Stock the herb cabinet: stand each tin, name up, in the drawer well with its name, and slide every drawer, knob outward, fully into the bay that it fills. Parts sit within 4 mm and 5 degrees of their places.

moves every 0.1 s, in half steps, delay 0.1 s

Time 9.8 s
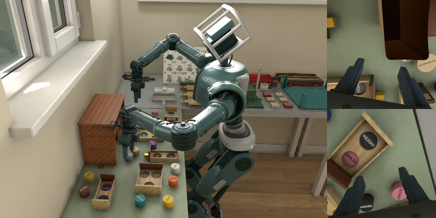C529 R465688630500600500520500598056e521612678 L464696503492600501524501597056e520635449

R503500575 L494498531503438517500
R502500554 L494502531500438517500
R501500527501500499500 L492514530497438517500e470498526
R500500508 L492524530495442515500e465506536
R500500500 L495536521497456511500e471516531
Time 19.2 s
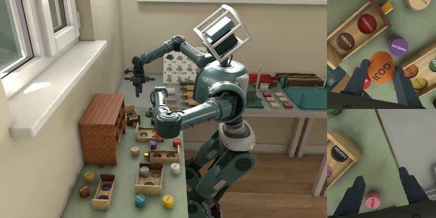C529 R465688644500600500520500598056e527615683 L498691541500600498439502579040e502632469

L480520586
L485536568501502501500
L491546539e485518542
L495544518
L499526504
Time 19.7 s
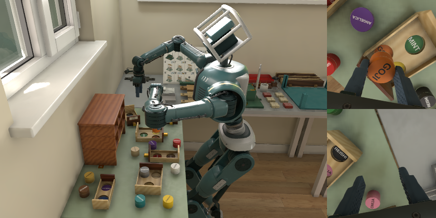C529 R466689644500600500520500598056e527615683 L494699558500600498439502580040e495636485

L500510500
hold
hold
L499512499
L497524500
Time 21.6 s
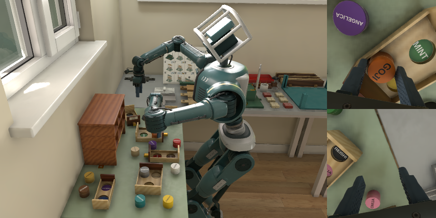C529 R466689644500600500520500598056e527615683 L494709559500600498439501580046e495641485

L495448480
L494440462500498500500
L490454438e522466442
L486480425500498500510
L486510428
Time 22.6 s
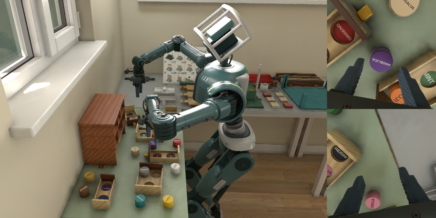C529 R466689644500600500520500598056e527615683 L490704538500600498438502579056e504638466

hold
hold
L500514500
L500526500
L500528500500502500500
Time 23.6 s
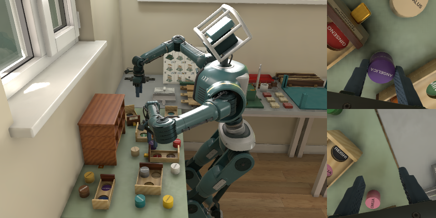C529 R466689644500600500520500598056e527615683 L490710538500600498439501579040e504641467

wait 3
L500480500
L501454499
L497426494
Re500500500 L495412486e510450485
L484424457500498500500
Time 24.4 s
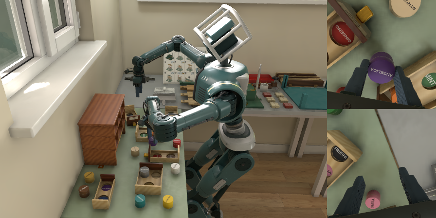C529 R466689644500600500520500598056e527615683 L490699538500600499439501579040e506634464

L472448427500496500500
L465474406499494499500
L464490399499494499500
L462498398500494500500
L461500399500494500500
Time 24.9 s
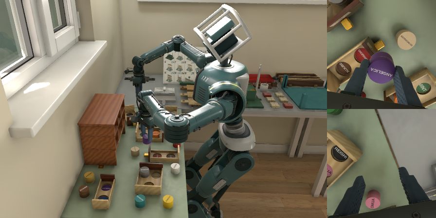C529 R465689644500600500520500598056e527615683 L482689516501600499436502577040e519632449

L456502400e546500464
L454504403499496501500e536498474
L446504407499494501500e524498485
L441504410
L432502415500496500500
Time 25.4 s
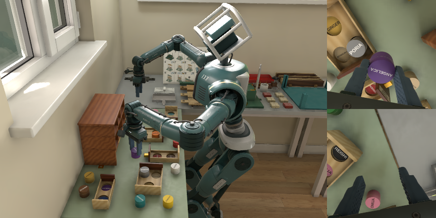C529 R466689644500600500520500598056e527615683 L470690490501600499432502573040e528632443

L428502420499496501500
L422504425499496501500
L419508434499496501500
L427522445
L441536459499498501500
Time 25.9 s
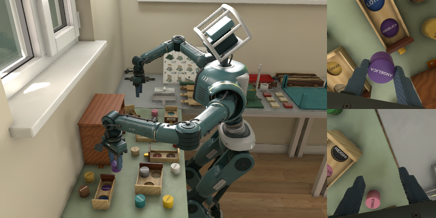C529 R465689644500600500520500598056e527615683 L449692469502600499430502571040e521634448

L462544475
L482544490
L493528498e490504507
L497510500500498500500
hold
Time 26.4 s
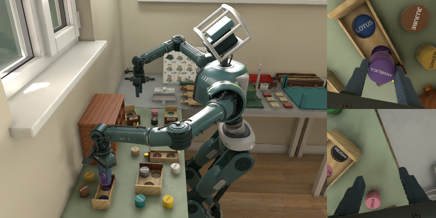C529 R466689644500600500520500598056e527615683 L444700465501600499429502570040e517636452

hold
hold
hold
L501512501
L501526501
L501532501
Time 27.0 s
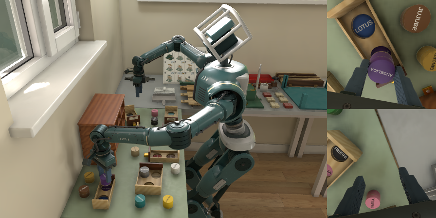C529 R466689644500600500520500598056e527615683 L444704465502600499429502570040e516637452

L500530500
L500524500
L500518500500502500510
L500510500500502500506
L500506500
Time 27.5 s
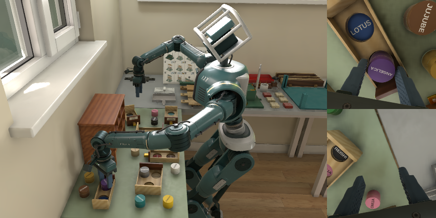C529 R466689644500600500520500598056e527615683 L444709465502600499429502571049e516640453

hold
hold
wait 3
L499478499499500501500
L494456503499502501500
L480440511494512506500
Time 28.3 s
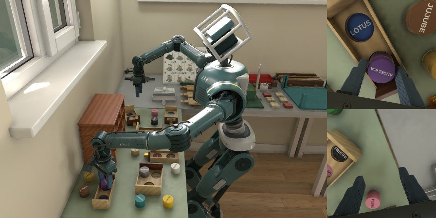C529 R465689644500600500520500598056e527615683 L444706465501600498429502571046e516638452

L466440519490522510500
L456456526488528514500
L451478527490530515510
L450494529490530515500e478492521
L450500526490530518500e481492521
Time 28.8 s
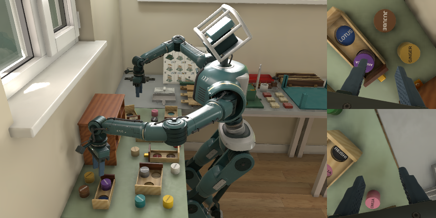C529 R466689644500600500520500598056e527615683 L432695472488599490449502586056e511634457

L450512526490530518500
L454526525494530517500
L469540519496522513500
L483540508497510508500
L494528503500504503500
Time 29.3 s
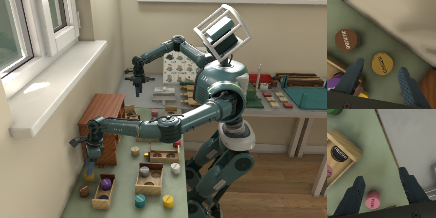C529 R466689644500600500520500598056e527615683 L423703477474596489468502595056e508638461

hold
L500500500500500500500
hold
L500502500
L500512503
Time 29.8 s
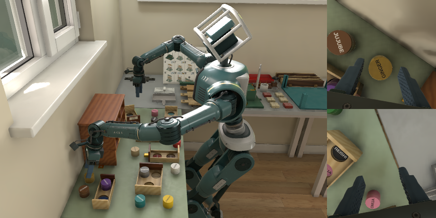C529 R466689644500600500520500598056e527615683 L422704477473596489469502595056e508638461

L500524503
L500526500
L500522500500500500475
L500512500
L500506500
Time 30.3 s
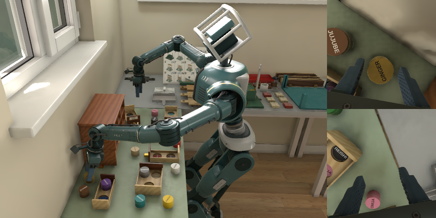C529 R466689644500600500520500598056e527615683 L422709477473596489469502595042e508641462

hold
hold
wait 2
L500480500
L503456500
L510426499500496500500
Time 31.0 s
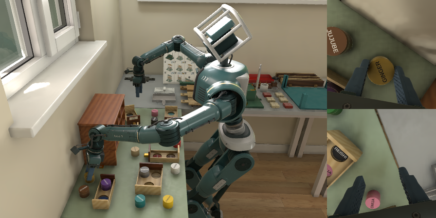C529 R465689644500600500520500598056e527615683 L422707477473596489469502595040e508639461

L524414496500492500500e520458472
L552428491500484500500e539458457
L584454486500474500500
L601480483500468500500
L605494482500466500500
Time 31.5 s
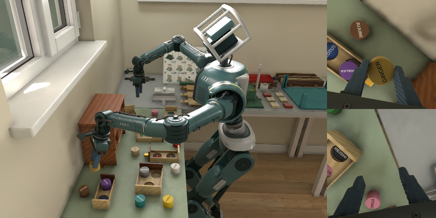C529 R466689644500600500520500598056e527615683 L436690475474595485455502589040e520631449

L608502482500464497500
L608500482500464497500
L606500483501466499500
L606502483500466500500
L608504482500464500500e571500470
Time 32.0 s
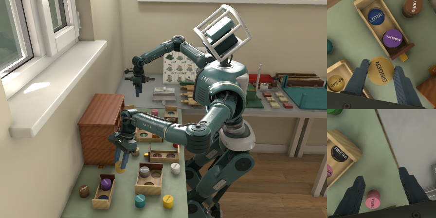C529 R466689644500600500520500598056e527615683 L467689471480595477427501569040e538633438

L605506482501466499500
L591520485500470497500
L572536488500476497500
L544546494500486497500
L520546498500494500500
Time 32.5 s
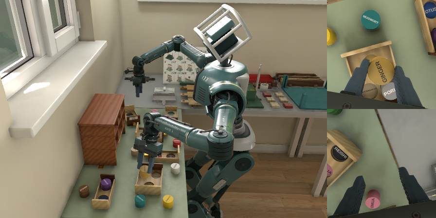C529 R466689644500600500520500598056e527615683 L487694467486595473414502550040e552634433

L506528497500498500500
L501510499
hold
hold
L499512501
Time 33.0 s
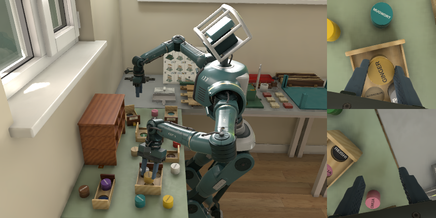C529 R466689644500600500520500598056e527615683 L489699467487595473413502549040e552635433

L500526503
L501532501
L500528500
L500522500
L500518500501500501510
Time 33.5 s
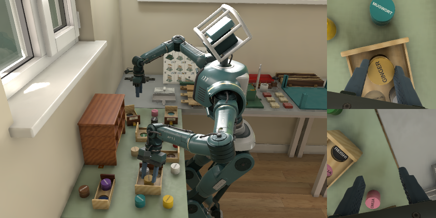C529 R466689644500600500520500598056e527615683 L489706467487595473413502549040e551636434

L500510500501500501506
L500504500
L500502500
hold
L500500500
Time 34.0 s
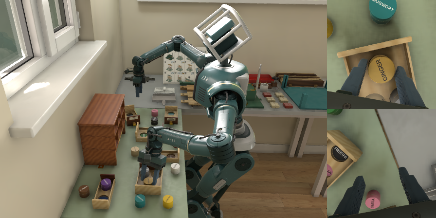C529 R466689644500600500520500598056e527615683 L489708467486595473413501549046e551636434

hold
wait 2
L500480500
L503458497501502499500
L516442482504508496500
L530442465510516493500
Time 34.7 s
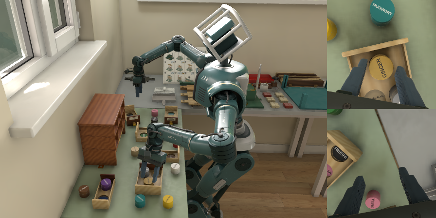C529 R465689644500600500520500598056e527615683 L490700466487596475414502551046e555635433

L542464451514522489500
L548486443516528488510
L551500440516530485500
L552504441516528485500e571508504
L549514444513526485500e556510507
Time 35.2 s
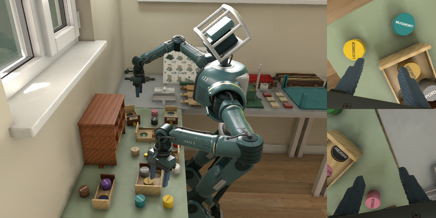C529 R466689644500600500520500598056e527615683 L502696452495600492429502570056e577635432

L543526450512524486500e538506505
L529538467507518490500e520500503
L516544482503510494500
L504528493
hold
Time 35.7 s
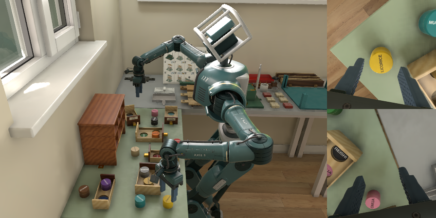C529 R465689644500600500520500598056e527615683 L509704444502600499439502579056e582636432

hold
hold
L500512503501498499500
L500524503
L499528501
L500522500500500500475
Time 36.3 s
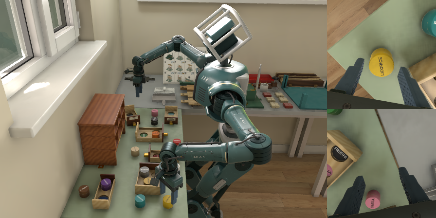C529 R466689644500600500520500598056e527615683 L509708444502600499438502579056e580636432

L500512500
L500504500
L500502500
hold
hold
L500480500
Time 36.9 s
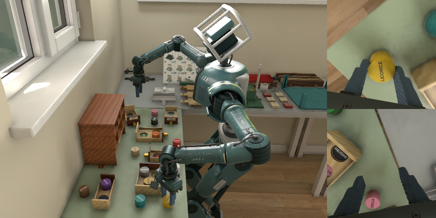C529 R466689644500600500520500598056e527615683 L509710444502600499438502579041e580635432

L501454501
L500426511
L497412528
L493428559500500500500
L490458588
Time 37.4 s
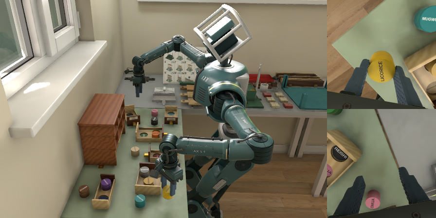C529 R466689644500600500520500598056e527615683 L509694448502600499438502579041e581635432

L488482606
L487494610
L488500612
L488500612
L488500612
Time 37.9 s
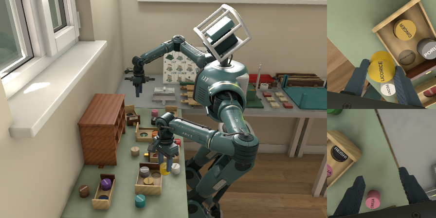C529 R466689644500600500520500598056e527615683 L505690479502600498438502579041e562634432

Re500500500 L488500612e396488519
L490500610
L488498609
L490500610
L487500610
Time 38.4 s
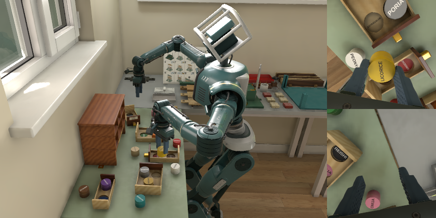C529 R466689644500600500520500598056e527615683 L501690508501600498438502579041e532631441

L487500610e394492575
L488500609e402490583
L488500609e411492592
L487500610501502501500e421492599
L488500612e430496601
